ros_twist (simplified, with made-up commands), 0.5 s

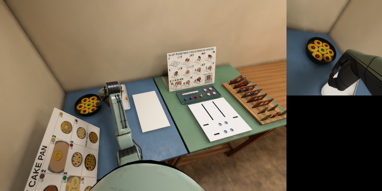R 643 291 73, 4 -2 -100, 70 72 1, 12, tips 20 33 149, 21 75 150, 8 53 87, -13 48 77. Base. Camera 109 6 766, 67 5 -74, 7 -100 0

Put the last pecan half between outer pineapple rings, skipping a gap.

twist: {linear: {x: -0.033, y: 0.084, z: 0.023}, angular: {x: 0.08, y: 0.16, z: 0.70}}
gripper: {position: 0.000}
thumb: {thumb_x: 0.000, thumb_y: -0.002, thumb_z: -0.002}
index: {index_x: 0.000, index_y: 0.000, index_z: 0.000}
middle: {middle_x: 0.000, middle_y: 0.000, middle_z: -0.002}
ring: {ring_x: 0.000, ring_y: 0.001, ring_z: -0.002}
cmd_vel: {linear: {x: 0.000, y: 0.000}, angular: {z: 0.000}}
